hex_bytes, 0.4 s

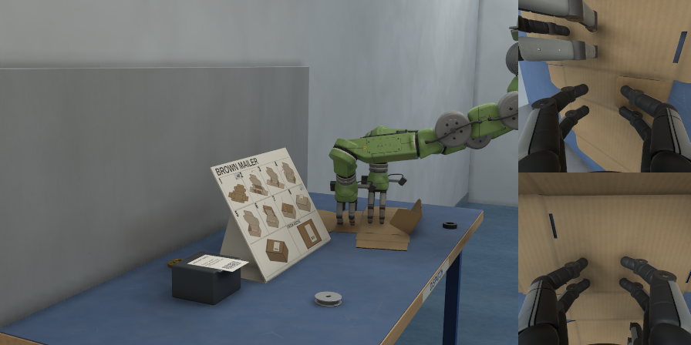R 383 490 2027, -1 100 0, -21 -1 -98, 47, tips 18 -31 147, 18 31 147, -18 31 147, -18 -31 147. L 282 470 1975, 12 85 51, -19 53 -83, 46, tips 18 30 146, 18 -32 146, -18 -32 146, -18 31 147. Base. Camera 1350, 0 17 99, 100 0 0

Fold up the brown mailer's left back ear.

80080080080080080099B7FC7EA8078008187FC80081D8008007E78058068A66207318057FE9D880D8067FC800800800800800800800800800800800800
